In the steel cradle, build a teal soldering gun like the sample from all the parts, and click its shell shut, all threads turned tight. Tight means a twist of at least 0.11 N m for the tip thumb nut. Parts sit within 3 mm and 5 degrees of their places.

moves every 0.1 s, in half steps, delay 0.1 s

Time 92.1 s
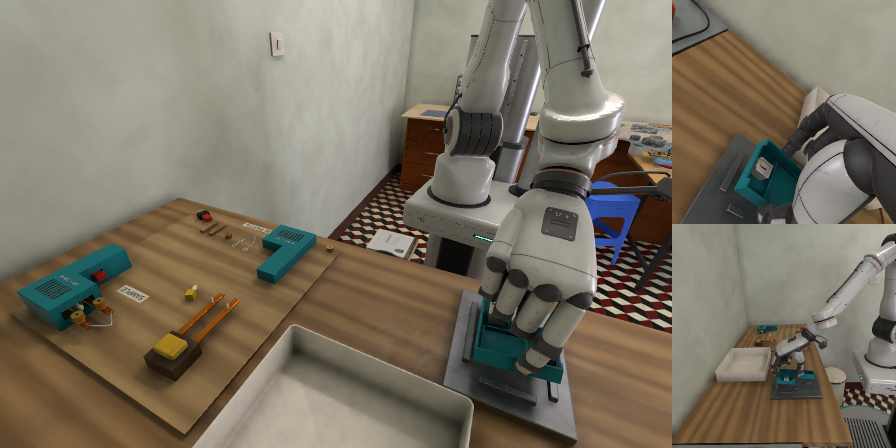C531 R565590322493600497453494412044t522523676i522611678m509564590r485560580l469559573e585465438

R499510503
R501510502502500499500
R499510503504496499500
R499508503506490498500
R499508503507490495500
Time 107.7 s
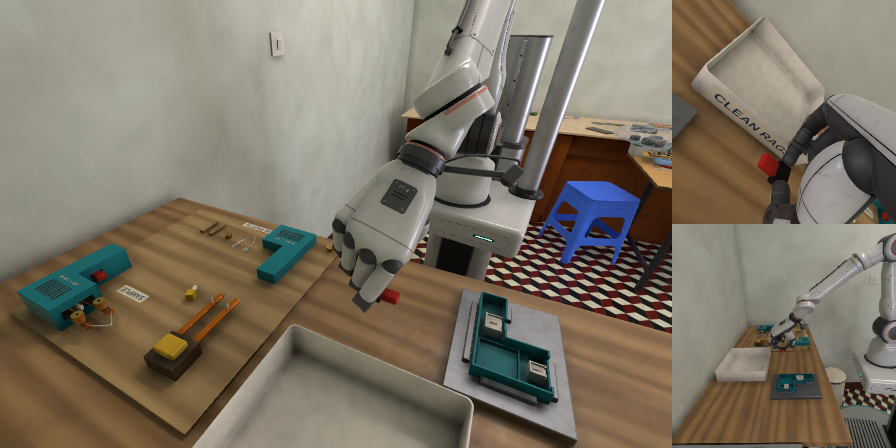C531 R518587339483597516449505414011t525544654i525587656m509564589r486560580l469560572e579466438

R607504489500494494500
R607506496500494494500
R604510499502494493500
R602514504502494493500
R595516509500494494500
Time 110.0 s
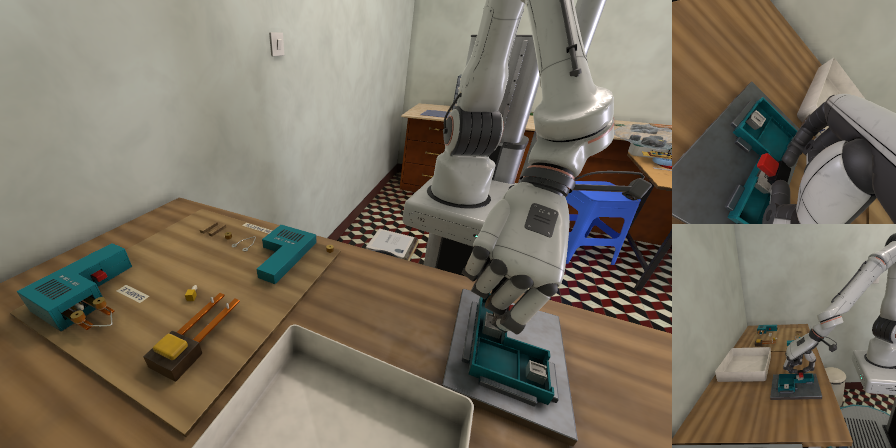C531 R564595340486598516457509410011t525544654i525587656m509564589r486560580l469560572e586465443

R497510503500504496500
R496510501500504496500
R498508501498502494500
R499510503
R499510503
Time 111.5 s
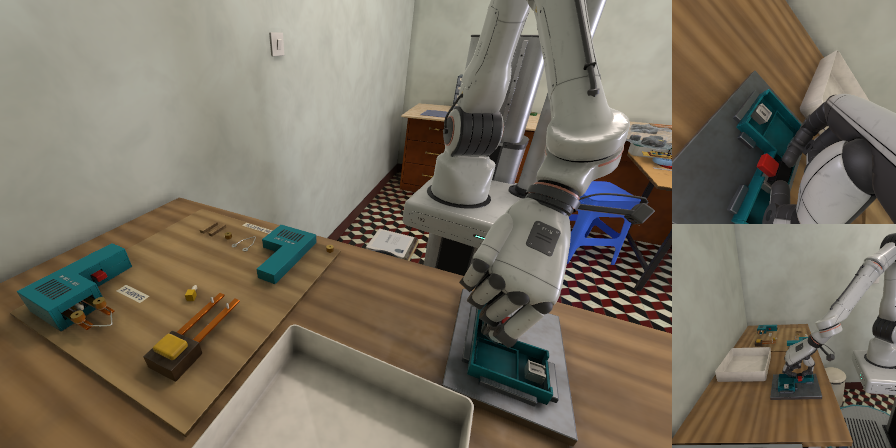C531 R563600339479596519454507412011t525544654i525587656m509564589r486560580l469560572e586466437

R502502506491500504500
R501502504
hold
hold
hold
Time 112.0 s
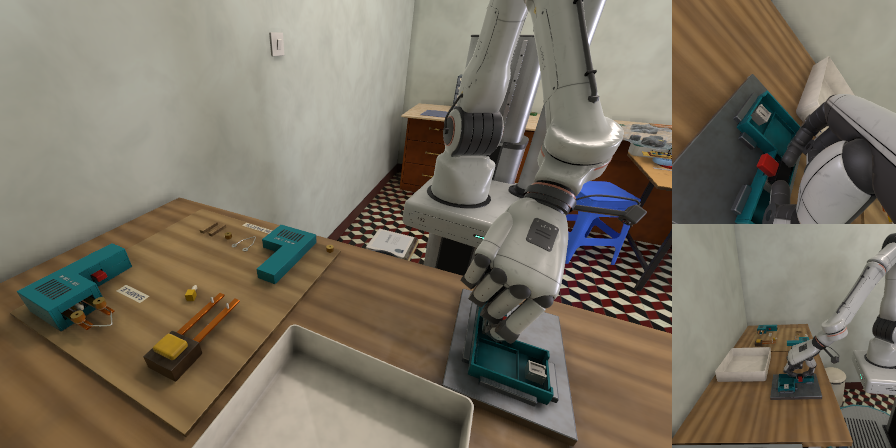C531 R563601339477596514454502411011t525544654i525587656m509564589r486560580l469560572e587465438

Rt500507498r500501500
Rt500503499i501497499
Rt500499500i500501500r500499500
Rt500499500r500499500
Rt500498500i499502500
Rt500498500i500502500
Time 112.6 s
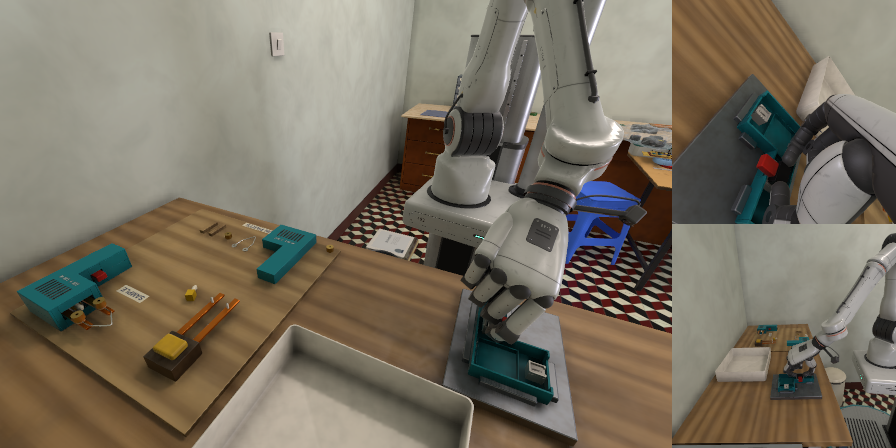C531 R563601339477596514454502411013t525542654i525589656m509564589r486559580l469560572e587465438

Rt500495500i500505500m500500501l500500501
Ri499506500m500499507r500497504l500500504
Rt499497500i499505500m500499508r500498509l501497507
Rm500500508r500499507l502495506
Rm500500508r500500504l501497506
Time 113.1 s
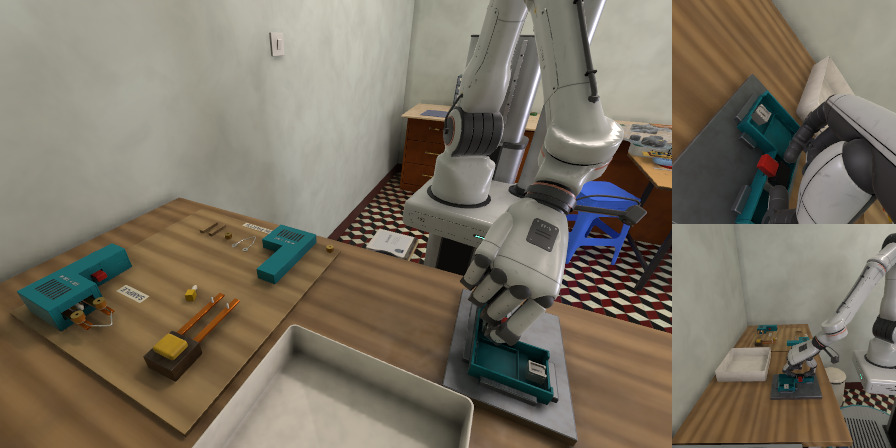C531 R563601339477596514454502411021t524537654i524595657m509563595r486557584l469559577e587465438

Rm500499507r500500503l501498504
Rm500499505r500500503l500500503
Rm500499503r500500503l500500502
Rr500500503l500501502
Rr500500503
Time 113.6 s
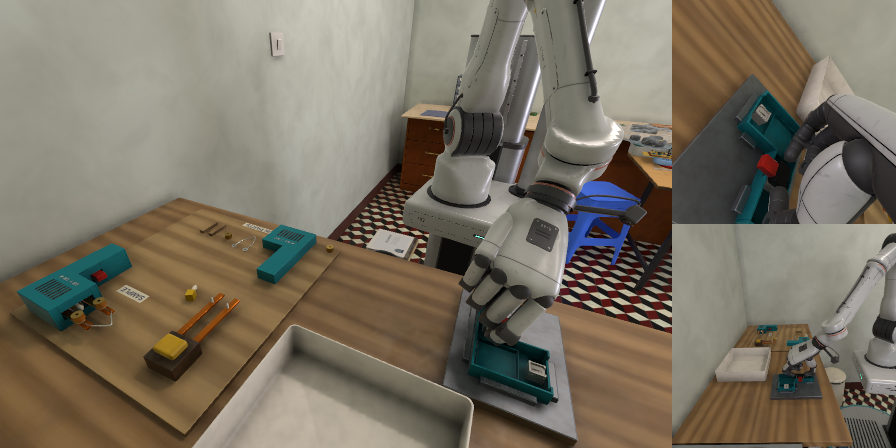C531 R563601339477596514454502411021t524537654i524596657m509562605r486557593l469556585e587465438

hold
Rt500502500i500498500
R499480503t501505500i501495500
R496458501
R477456496490506497500i501495500
R450470491478512493500i500496500
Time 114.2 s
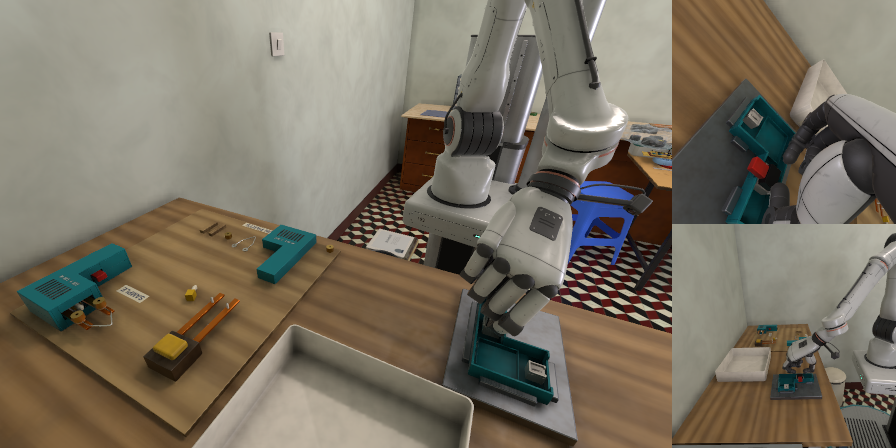C531 R562595339477597513454501411014t524541654i525592657m509562605r486557594l469556585e587465441

R429482488473516491500t500501500
R420488487471518492500t500502500
R414494488473520495500t500499500i500498499
R407496490473520497500t500502499i501496498m500500498r500500498l501500498
R403496492476522498500t500499500i500499500m500501500r499500500l501500500
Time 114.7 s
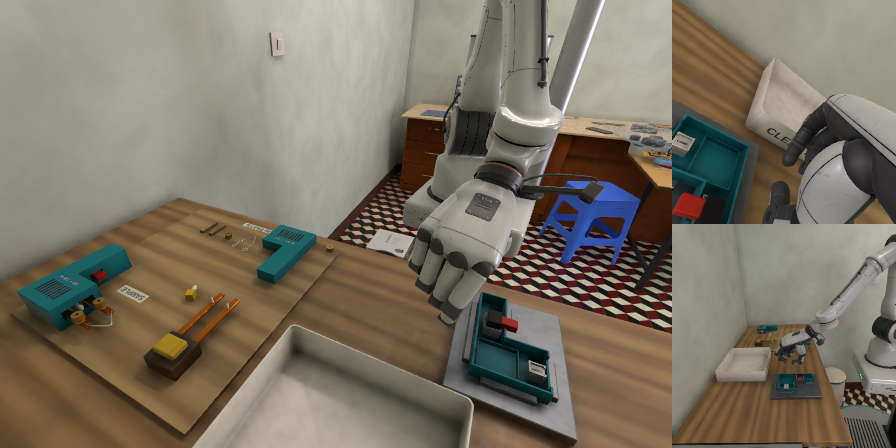C531 R542592334485599492440485422011t525542654i525588656m509561605r486557594l470556585e585465445

R400496495480524499500t500503499i500497499m500500499r500500499l500500499
R399498498485524501500t500502501i500502501m500500501r500500501l500500501
R396500503490524502500m500500501
R396500507494524502500t500500501
R397500511496526501500
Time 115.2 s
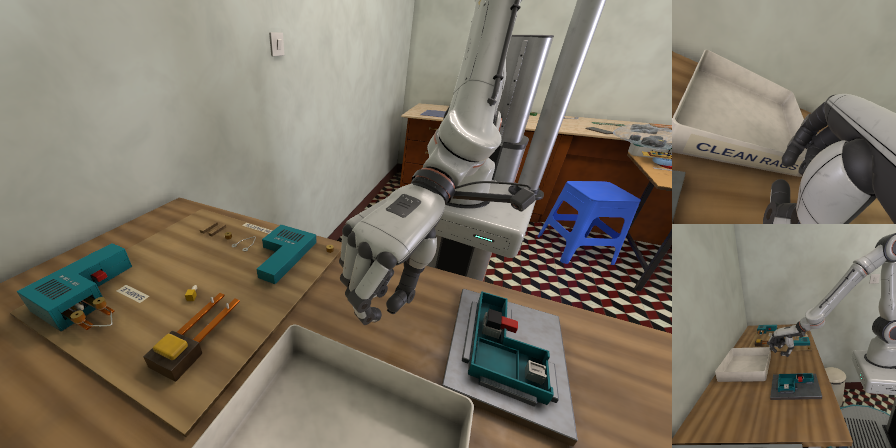C531 R514591332484597482424476439009t525545655i525588656m509562605r486557594l470556585e580466437

R399502515496524501500
R398502519497524503500
R400502523497524503500
R401502527497524503500
R399504532498524501500
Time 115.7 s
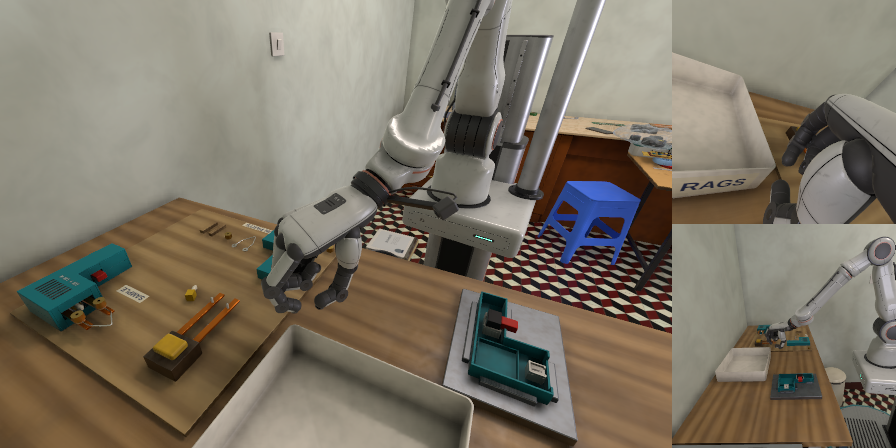C531 R484592337480597483412475460009t525545655i525589657m509562605r486557594l470556585e569469428

R401504533502522499500
R403504537506522498500
R404504540509522495500
R407506543510522492500
R408506545512522491500
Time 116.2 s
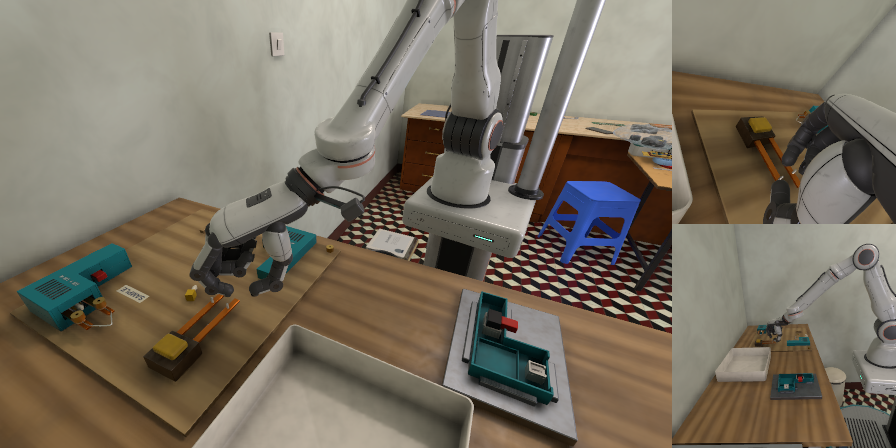C531 R460594346482598491405481476009t525545655i525589657m509562605r486557594l470556585e560473424

R408506550515522488500
R414508550514520486500
R427510545512518487500
R440512540510514488500
R459510528509510490500
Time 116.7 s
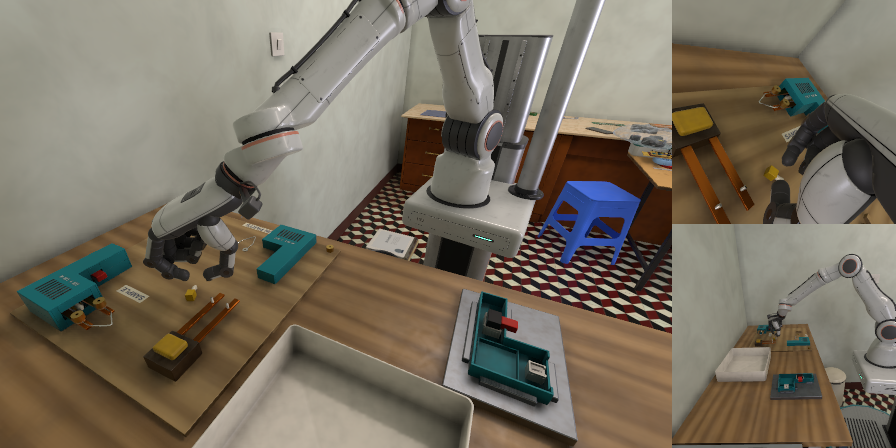C531 R436598360497600506400497493009t525545655i525589657m509562605r486557594l470556585e543483419

R475512518507508495500
R488506509504504499500
hold
hold
hold
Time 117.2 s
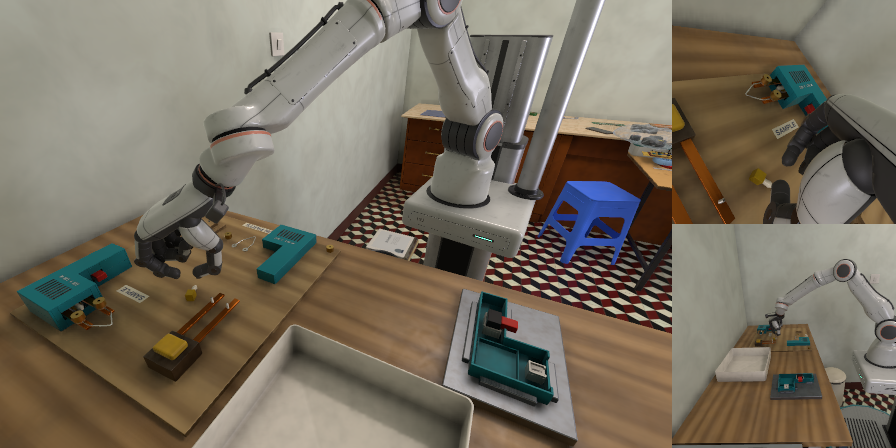C531 R433599363500600509400501496009t525545655i525589657m509562605r486557594l470556585e539486418

hold
hold
R503498501
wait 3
R502500499
R501504497
R501506497
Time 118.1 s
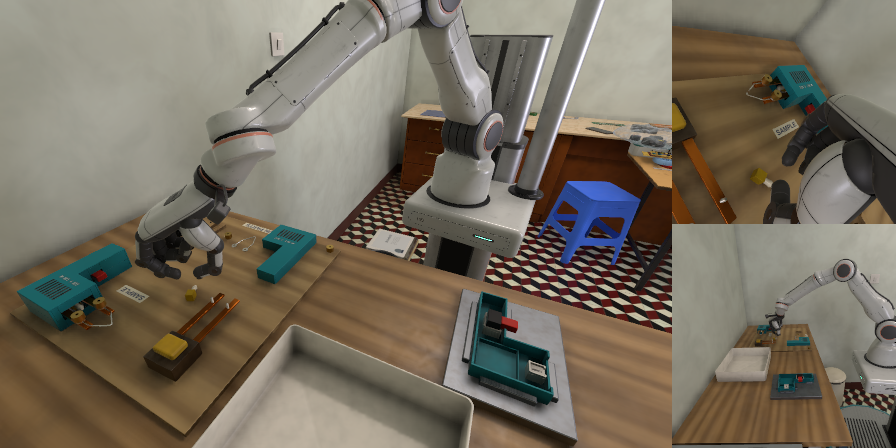C531 R433600362500600509400500496009t525545655i525589657m509562605r486557594l470556585e540486418

R502506499
R504506499
R503508497
R501508497
R501506497
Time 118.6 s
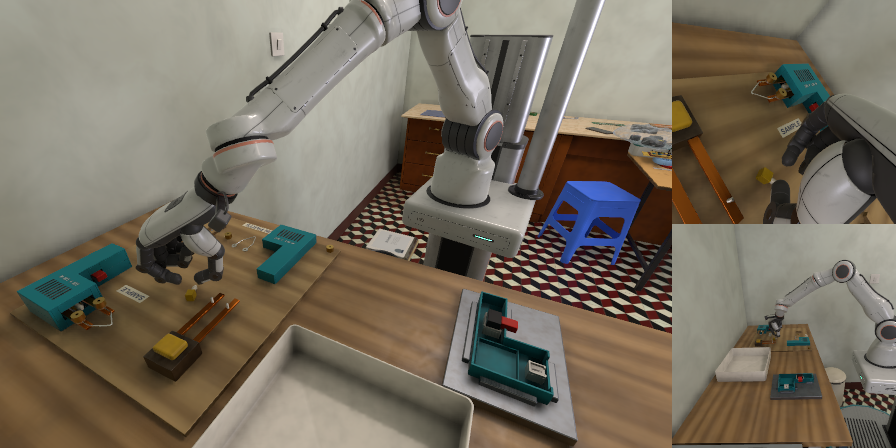C531 R433602361500600509400500496009t525545655i525589657m509562605r486557594l470556585e539487417

R501506497
R501506497
R501508497
R503508497
R503508497
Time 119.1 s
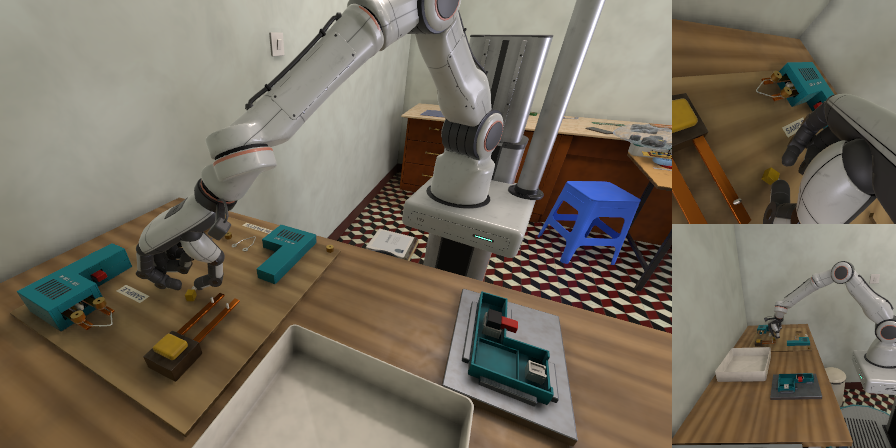C531 R433605360500600509400500496009t525545655i525589657m509562605r486557594l470556585e538488416

R503508497
R501508497
R500508500
hold
hold
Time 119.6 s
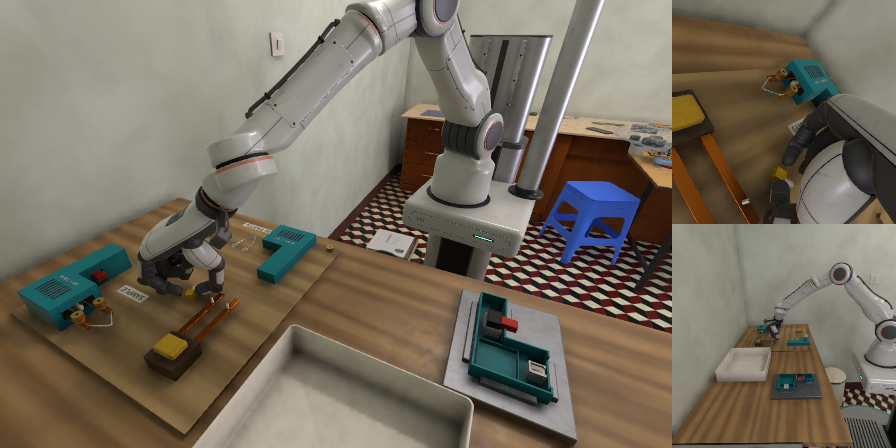C531 R433607360500600509400501496009t525545655i525589657m509562605r486557594l470556585e537489415

hold
R503498501
Rt500502500i500498500
Rt500505500i500495500
Ri500495500
Rt499504500i500495500
Rt500503500i501495500
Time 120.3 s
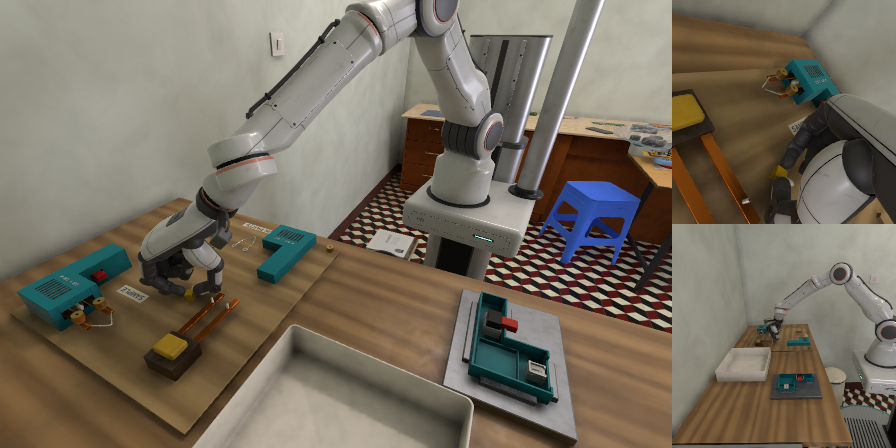C531 R433607360500600509400500496002t524549655i525584657m509562605r486557594l470556585e537489415

Ri501495500
Rt500499499i500499499
Rt500502498i500497498m500500498r500500498l500500498
Rt501505497i501495497m500499495r500500496l501500496
Rt501507497i501494497r500500496
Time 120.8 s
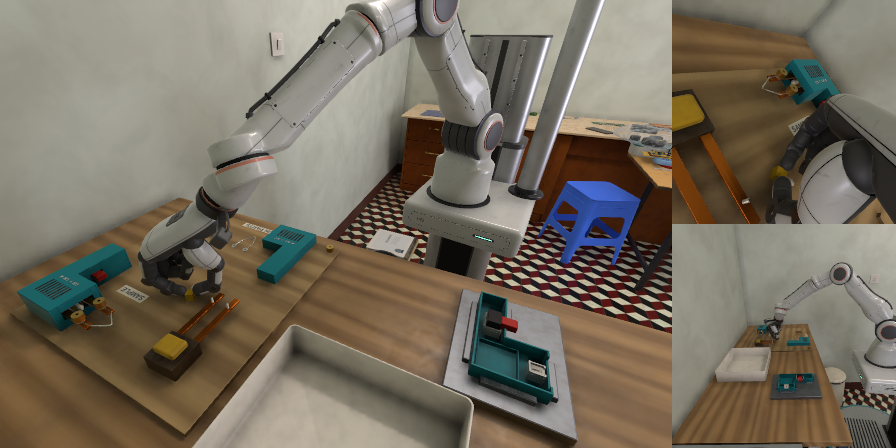C531 R433607360500600509400500496000t524550654i526581656m509562603r486557592l470556583e537489415

Rt501508497i501493497m500500495r500500496l501501496
Rm500500495r500500496l501501496
Rr500500496
Rm500500496r500501496l500501497
Rm500500496r500501496l500501497
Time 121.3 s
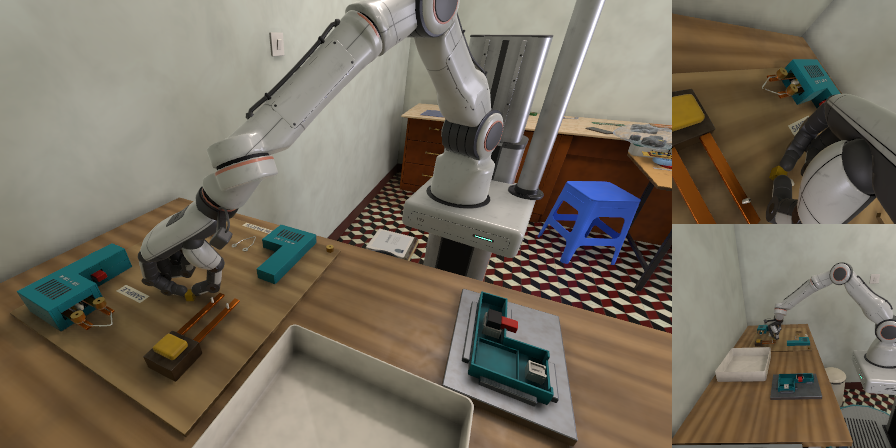C531 R433607360500600509400500496000t524551654i526580656m509561596r486557586l470557578e537489415

R503496501
R503478501499500503500m500501496r499501497l500501497
R506458498
R523446487494508507500
R545444472486518514500m500502498r500502498l500501499
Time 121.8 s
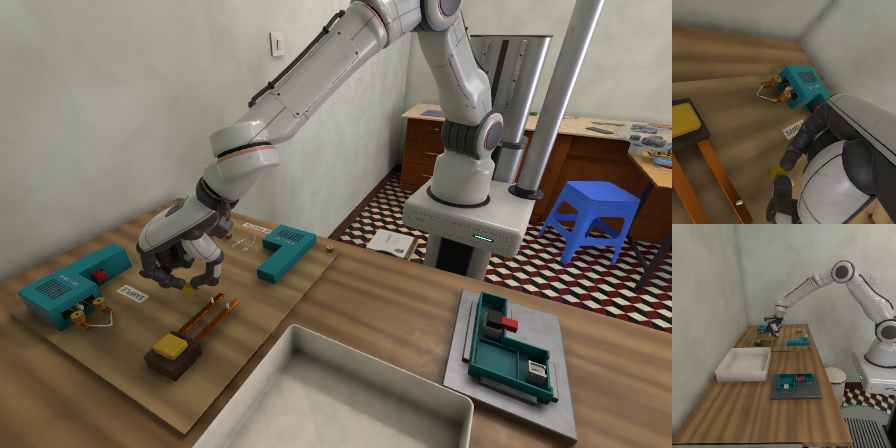C531 R435600358498600507400498499000t524551654i526580656m509562590r486558581l469559573e541486416

R561452462481522518500
R564464461480524516500
R565474463479524512500r499502499
R568478464478524510500
R568482466479524508500
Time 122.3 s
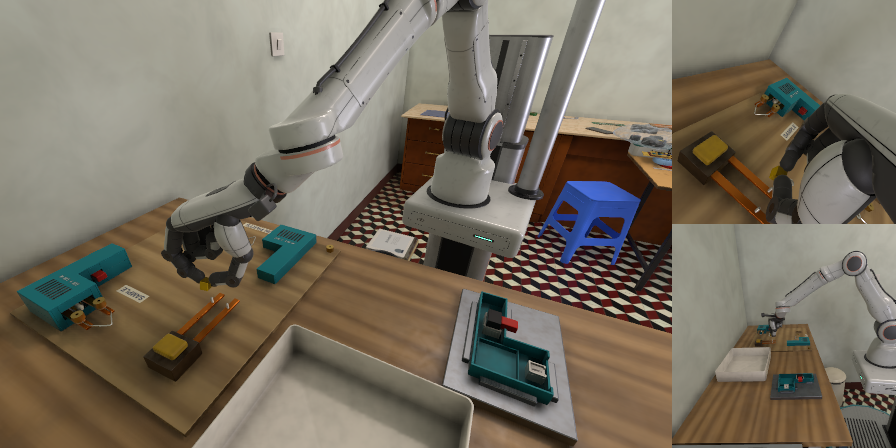C531 R449591348484598491403486520000t524551654i526580656m509564589r486561579l469560572e552479417

R568484466479526506500
R570486465478526504500
R573488466479526501500
R573488468480526499500
R572488469481526494500
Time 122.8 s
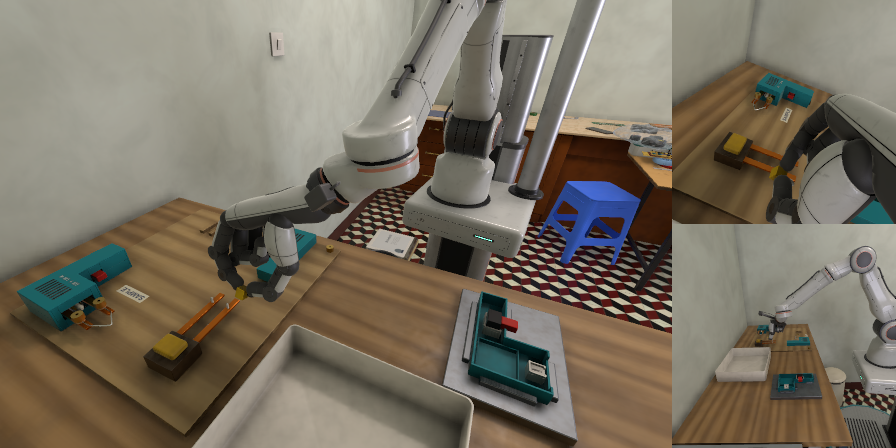C531 R468586338474594476412487547000t524551654i526580656m509564589r485561579l469560572e562476416

R573490468482526492500
R574490470483526489500
R575492472486526486500
R576492474487526483500
R574494474489526483500
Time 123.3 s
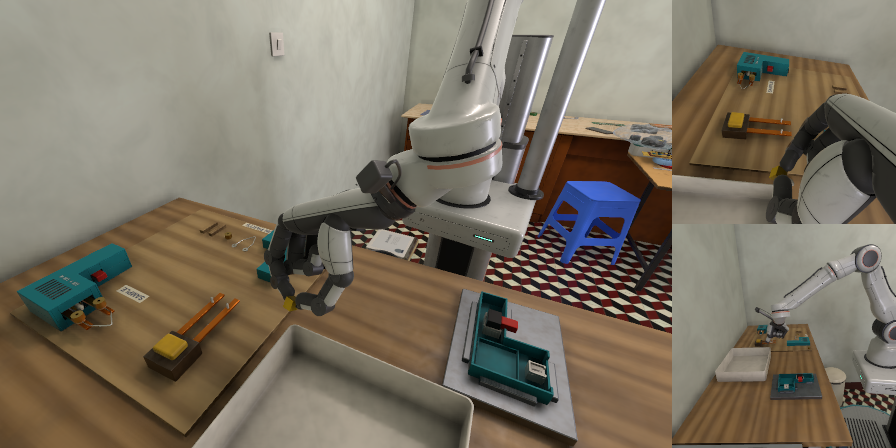C531 R488583329473591468427503569000t524551654i526580656m509564589r485561579l469560572e569475413

R573494477491526482500
R575494478491526482500
R573494479491526482500
R572496481492526479500
R575498483492526479500
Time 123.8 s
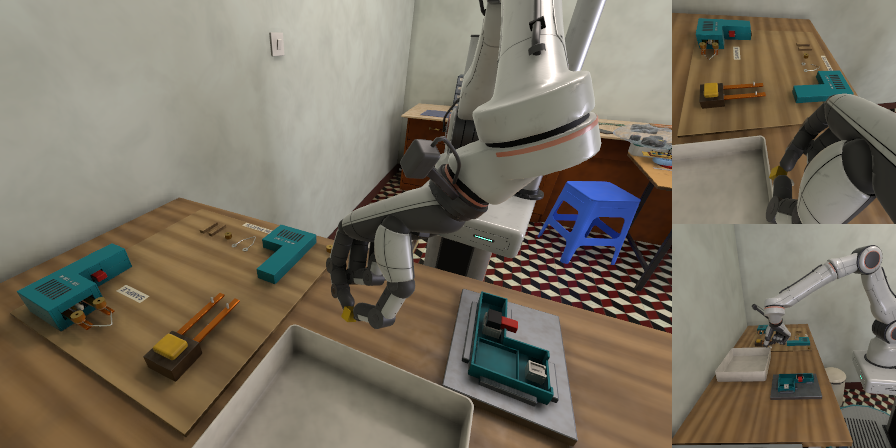C531 R509582322478592466449518584000t524551654i526580656m509564589r485561579l469560572e572476410

R573498485493526481500
R572498488493526481500
R570500488494526479500
R570500488496524478500
R567502492498524477500
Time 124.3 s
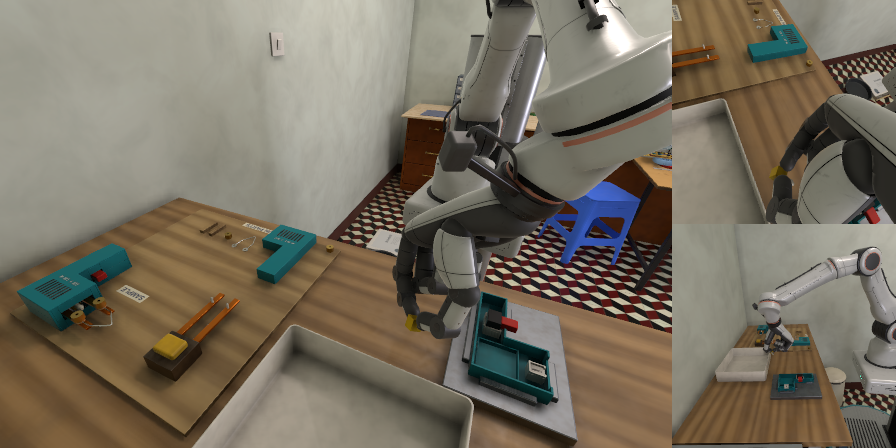C531 R529582319484593466476530592000t524551654i526580656m509564589r485561579l469560572e575478406

R566502492500524477500
R564502493502524476500
R560504495503524475500
R559508497503522475500
R559508497503522475500
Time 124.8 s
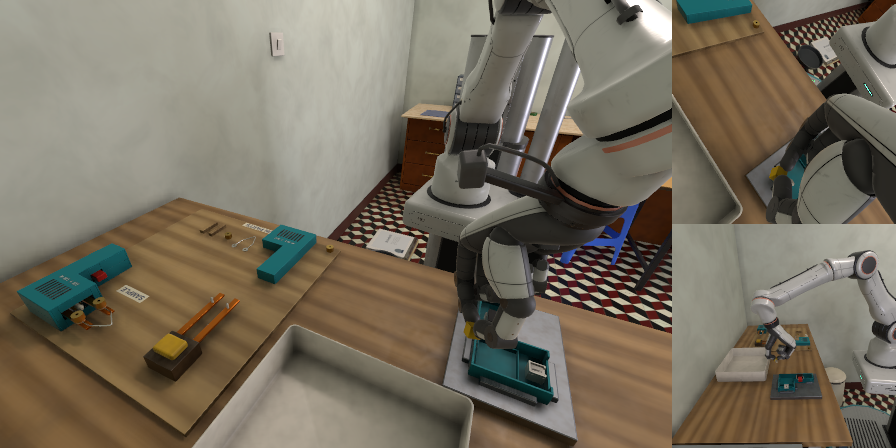C531 R547583317495595470505530595000t524551654i526580656m509564589r485561579l469560572e575481401

R561510498505524474500
R561512498508524476500
R558516500509524478500
R556522502507524478500
R550528502506520483500
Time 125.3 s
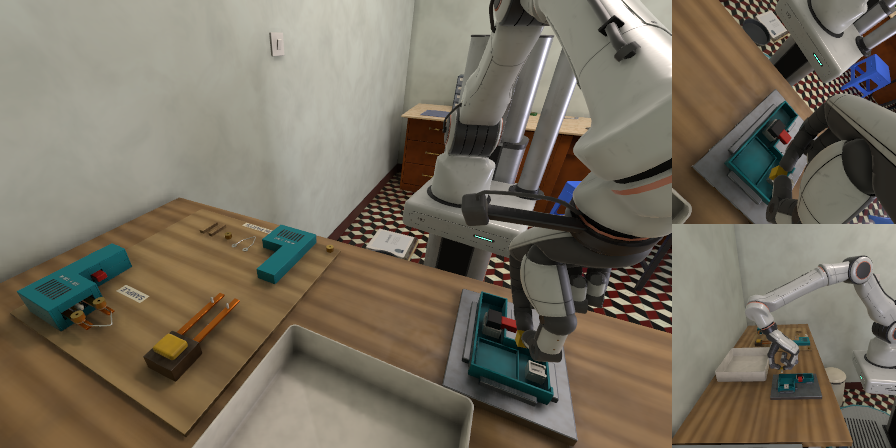C531 R566587317508597478534518592000t524551654i526580656m509564589r485561579l469560572e574486395

R542530503505516485500
R529530502505512490500
R514528503502506493500
R505516502499502496500
hold
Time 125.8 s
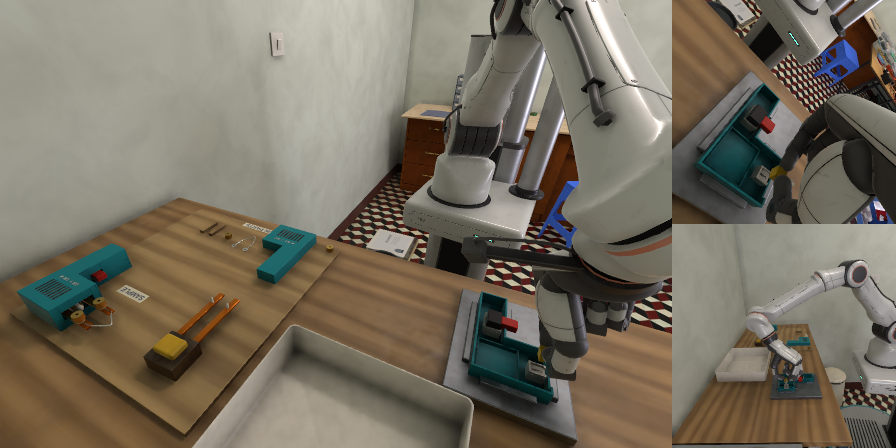C531 R573595317513597481544512589000t524551654i526580656m509564589r485561579l469560572e574488392

R499498503
hold
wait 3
R499500503
hold
R499498503
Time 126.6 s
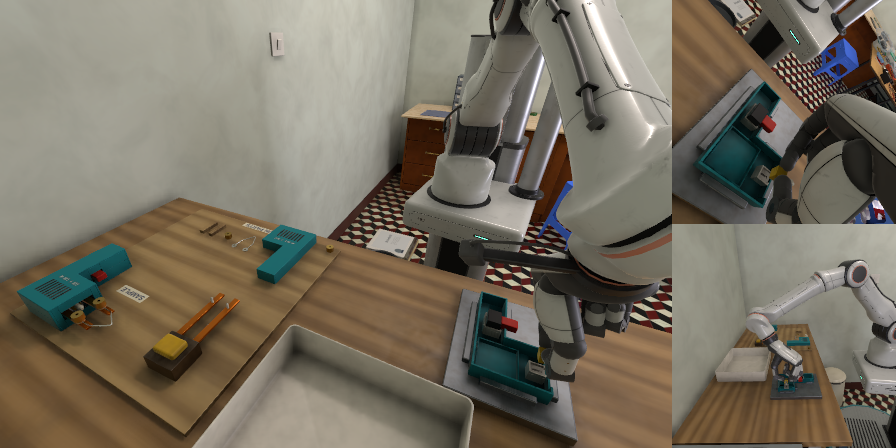C531 R573595317513597480544512589000t524551654i526580656m509564589r485561579l469560572e574488392

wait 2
R499500503
R499504503500504500500
R501508502500506500500
R501510502498506501500
R501510502497504499500
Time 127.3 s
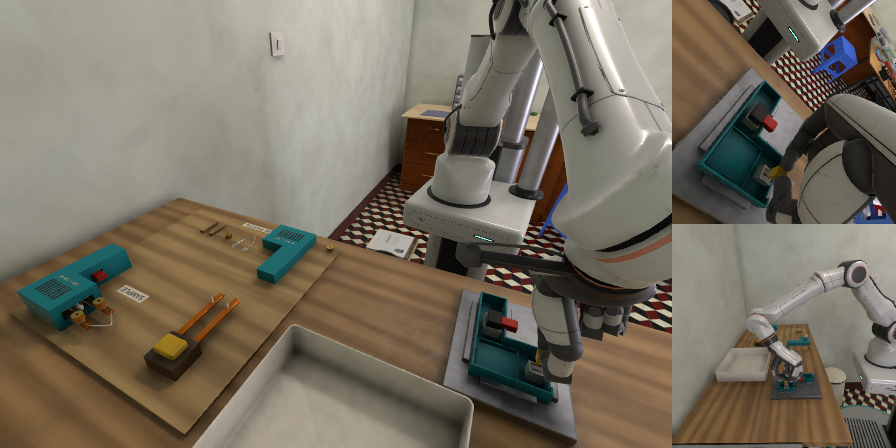C531 R573596317513597480546512588000t524551654i526580656m509564589r485561579l469560572e573489392

R501508502499504498500
R499508503500504500500
R499508503
R500508504
R495504504
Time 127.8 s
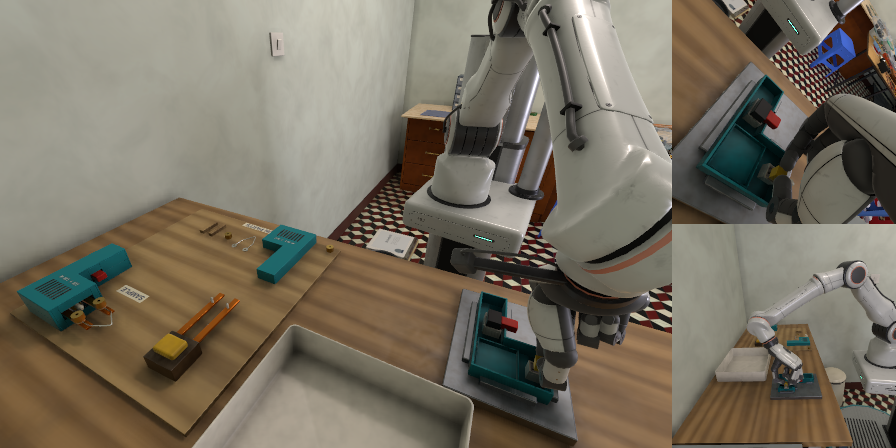C531 R573599317512597479549512586000t524551654i526580656m509564589r485561579l469560572e573489392

R493500505
R495500504503500507500
R503500501506500517500
R506502504508500516500
R507500508506500511500
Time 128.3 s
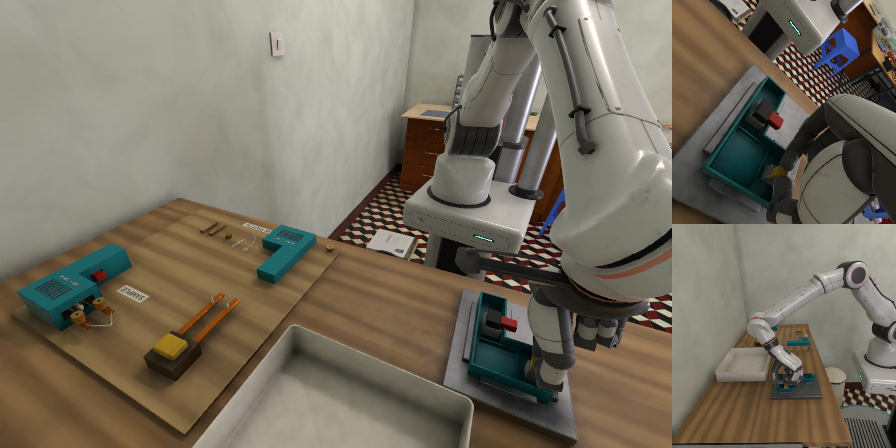C531 R572600317506598481549513586000t524551654i526580657m509564589r485561579l469560572e574489391

R502500506509502501500
R500500500515502494500
R497502497516500492500
R497502499511500494500
R498500501505500496500
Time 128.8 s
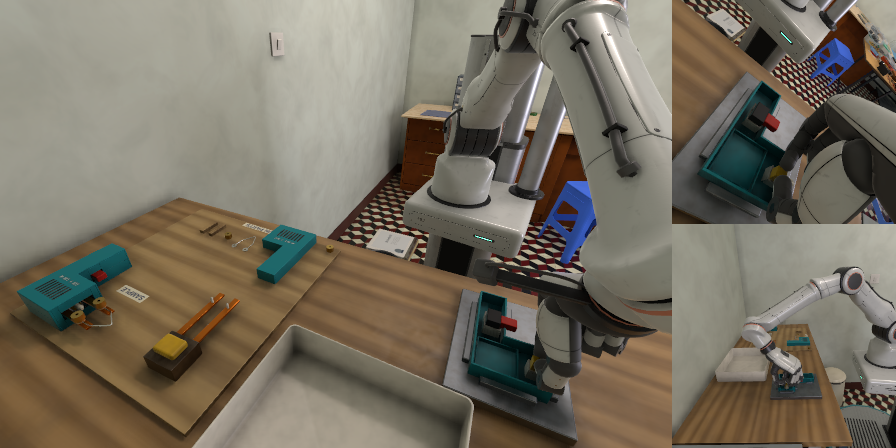C531 R573601318505600492549504587000t524551654i526580657m509564589r485561579l469560572e574495386

hold
hold
Rt501505498i501494497
Rt500502499i500498499
Rt500499500i500501500
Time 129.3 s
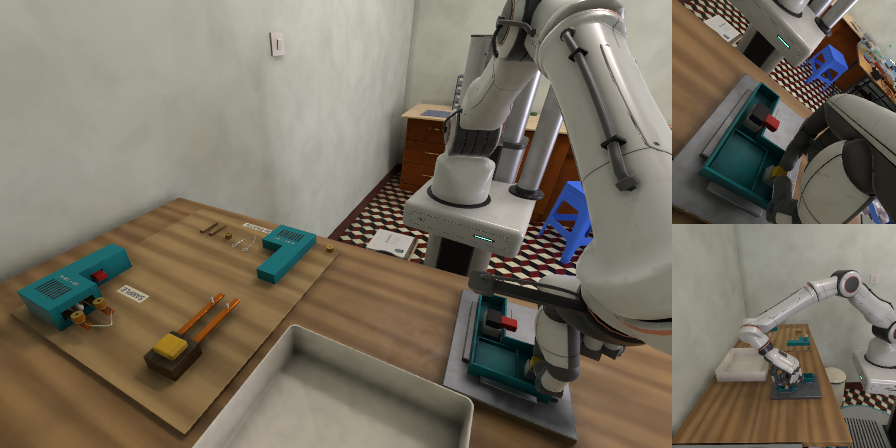C531 R573601318507600495549501587000t524551654i526580657m509564589r485561579l469560572e574497384

Rt500499500
Rt500498500i500502500
Rt500498500i500502500
Rt500495500i499506500m500499502r500499501l500499501
Rt500494500i499507500m500499508r500498506l501497504
Rt500497500m500497511r500498505l502496506
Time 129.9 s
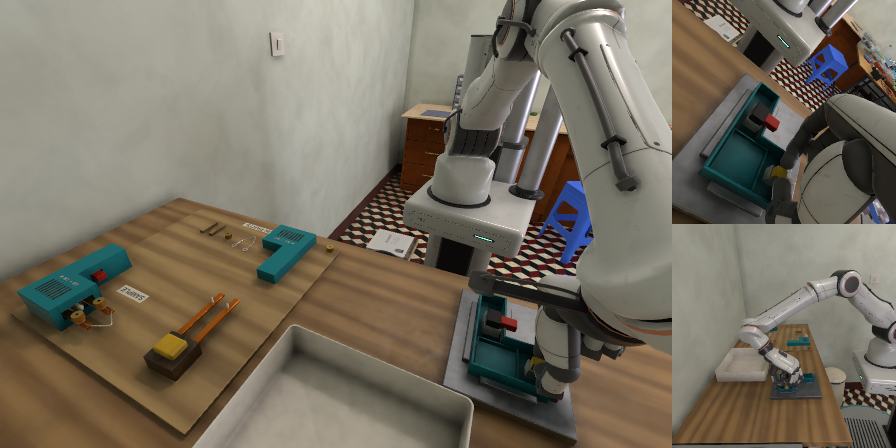C531 R573601318507600494549501587006t524547654i525584657m509564589r485561579l469559573e574497384

Rm500498511r500498509l500499506
Rm499500508l500499504
R501498502r500499506
Rm500501503l501500502
Rm500500502r500500503l501500502
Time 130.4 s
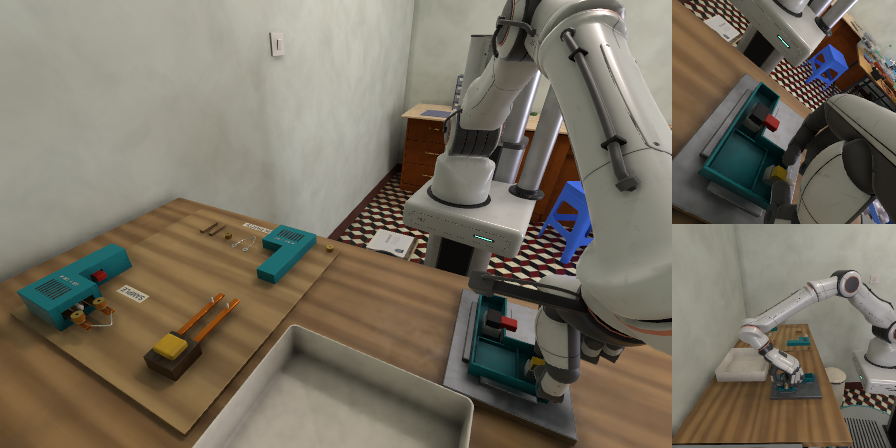C531 R573601318507600494549501587011t524544654i525590657m509562604r486557591l469556581e574497384

Rl501500502
Rl501500502
Rr500500501l501500502
R499496503t501497501i500502500
R499478503t500492501i499507500
R496456501500498500500t500493500
R481456494501486502500
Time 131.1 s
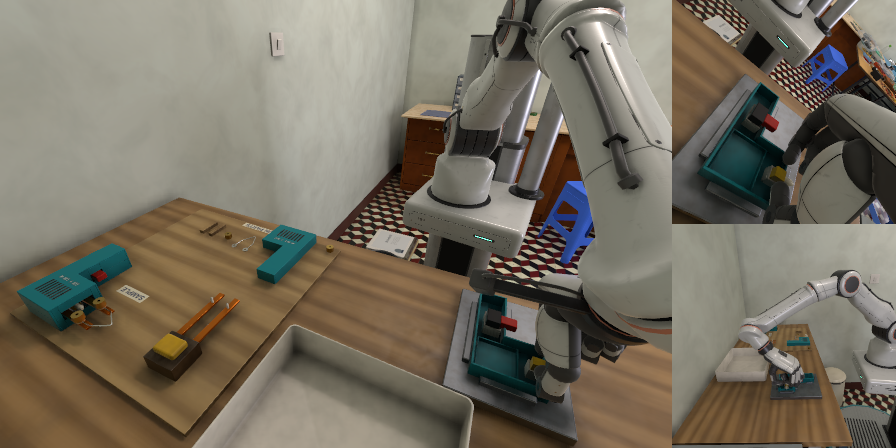C531 R573600318507600495549501587015t524541655i525593657m509562605r486557594l470556584e574496385

R465472487501472502500
R458486484503464501500
R454490485503462501500
R451492484501462502500
R451494484501462504500
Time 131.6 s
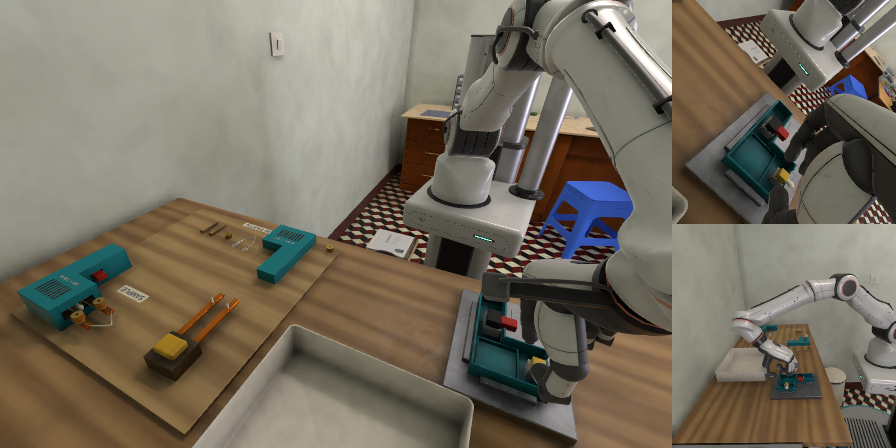C531 R564592314508600497526501597022t524537654i524597657m509562605r486557594l470556584e573501381

R453496488501464504500
R453496488501464504500
R451496489500462504500
R451496489500462504500
R449496489501462504500
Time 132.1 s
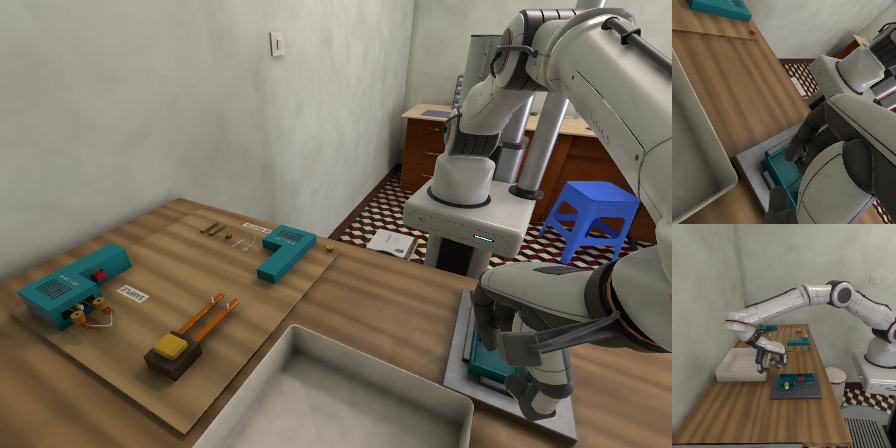C531 R551591310508600500491501600022t524537654i524597657m509562605r486557594l470556584e572506378

R448496492501464502500
R448496494499464503500
R448494494499462503500
R450494493500462504500
R447496494500462504500
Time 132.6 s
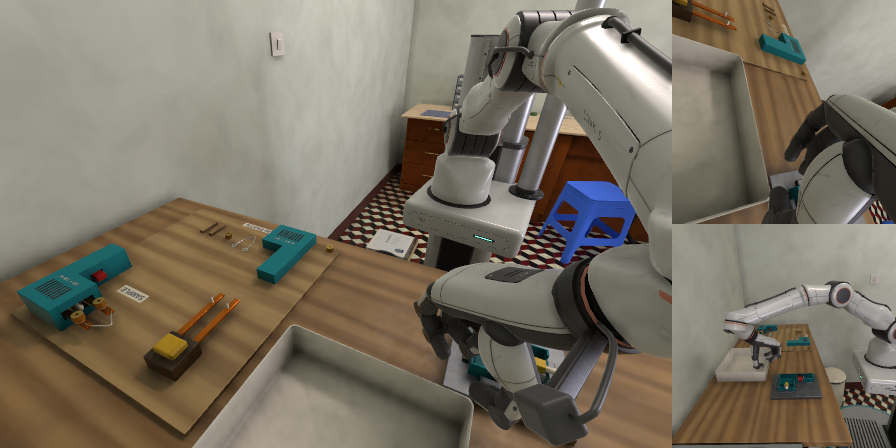C531 R535590307506600503453500588022t524537654i524597657m509562605r486557594l470556584e571506378

R447498496499464503500
R445496497499464503500
R446494499497464503500
R445496502497462503500
R448496503499462503500
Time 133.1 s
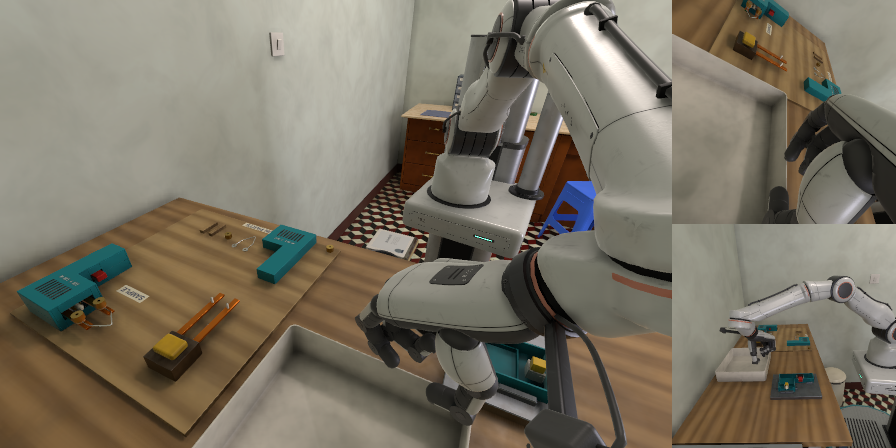C531 R522590305504600505428500569022t524537654i524597657m509562605r486557594l470556584e570501382

R446496503499464503500
R444498504497464503500
R444498504497462503500
R445496506497462503500
R445496508497464503500
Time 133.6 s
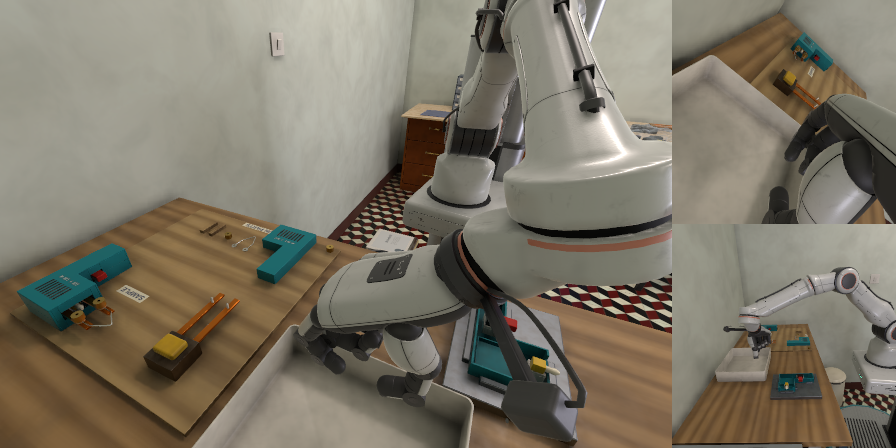C531 R507590306501600505408499540022t524537654i524597657m509562605r486557594l470556584e567494389

R444498510497466503500
R442498511498464501500
R442498511498462501500
R443498513496464501500
R444500515496464501500
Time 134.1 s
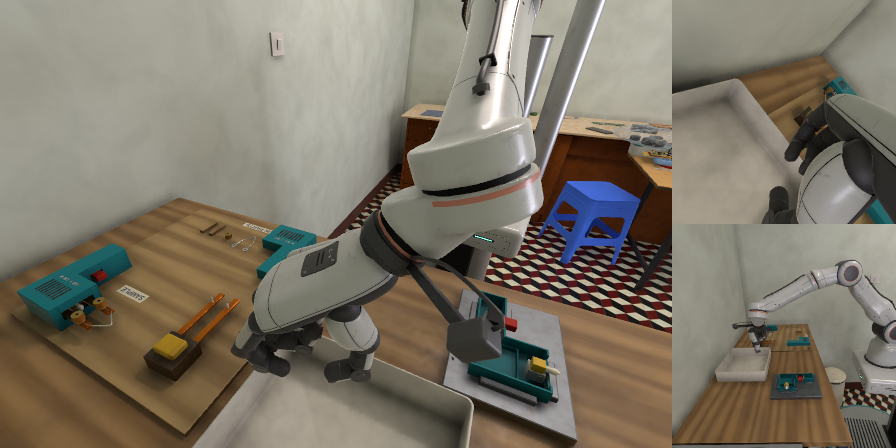C531 R491590307499600505400499505022t524537654i524597657m509562605r486557594l470556584e563487397

R444498515496464501500
R444498517496464501500
R442500517496464501500
R443502519496464501500
R443500519496464501500
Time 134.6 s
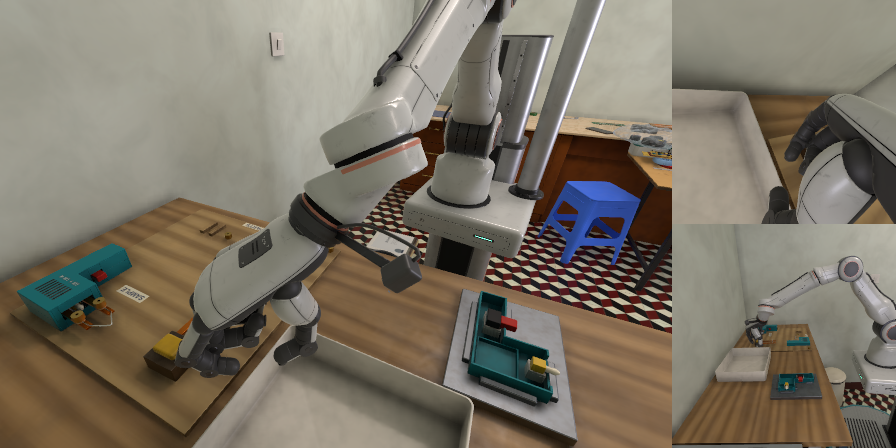C531 R475590311498600503405499470022t524537654i524597657m509562605r486557594l470556584e557484405

R442500522496464500500
R442500522496464500500
R448500522496468501500
R450500521498470501500
R455500521497472499500
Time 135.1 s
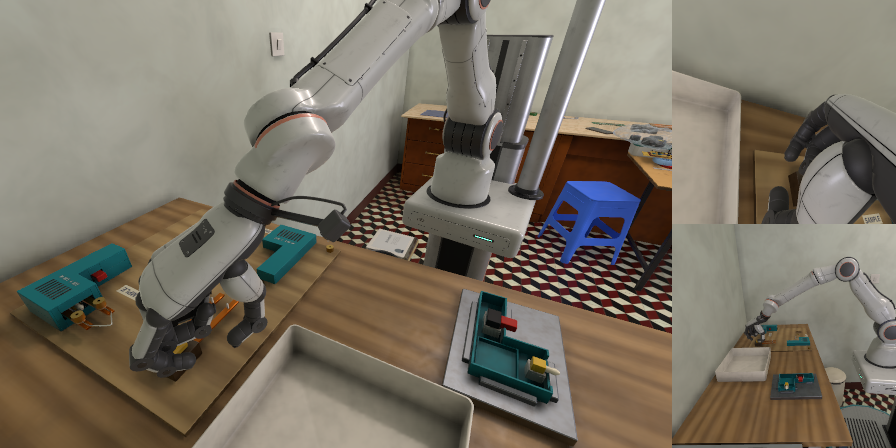C531 R460591315497600501420498440022t524537654i524597657m509562605r486557594l470556584e549484410

R456502521496474500500
R456502521496474500500
R455504521497472499500
R452504525497470499500
R453504524497470499500
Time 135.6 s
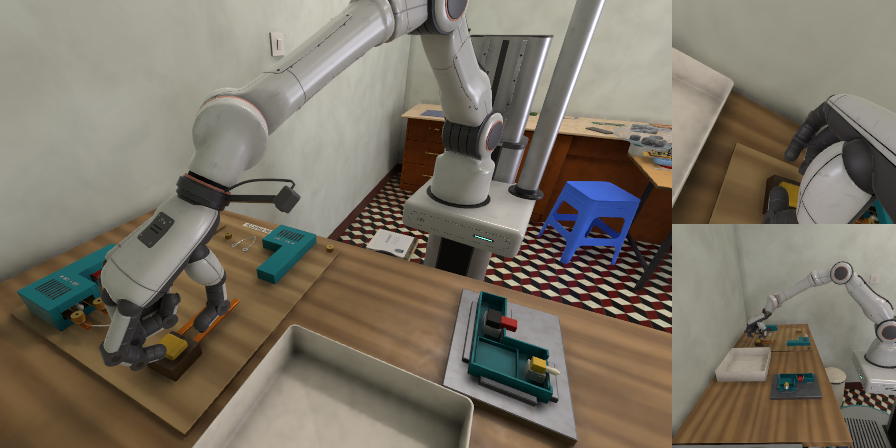C531 R448592320498600499439498421022t524537654i524597657m509562605r486557594l470556584e539489413

R459506522497474499500
R468508518497478499500
R478510515497486499500
R486506509498492501500
hold
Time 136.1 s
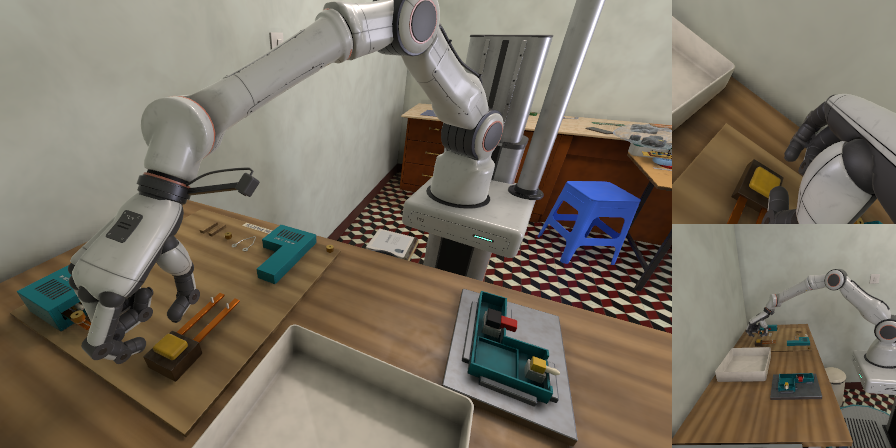C531 R437594325499600497458497409022t524537654i524597657m509562605r486557594l470556584e529497414

R501498502
hold
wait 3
R504498499
hold
hold
